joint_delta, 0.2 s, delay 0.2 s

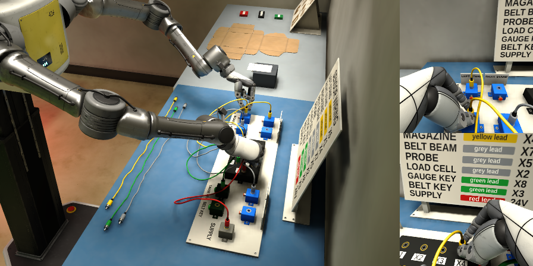R joints 71 28 -82 50 -114 24 -108, 820 -12 72, 12 51 -85, 98 -18 3, 0, tips 17 40 135, 17 62 136, 7 48 69, -11 47 61. L joints 44 60 -68 90 29 -29 101, 745 307 73, 19 -49 -85, -94 -34 -1, 0, tips 16 -38 135, 17 -60 137, 6 -48 68, -11 -46 61. Torso joints 820. Base. Camera 908 -1108 926, -20 80 -57, 97 24 1

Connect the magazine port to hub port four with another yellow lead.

R491485498473509487480501t504530487i506470486m500500499r500500500 L494485499478498510495500t504469487i506531485m501500499r500500500 B500500500
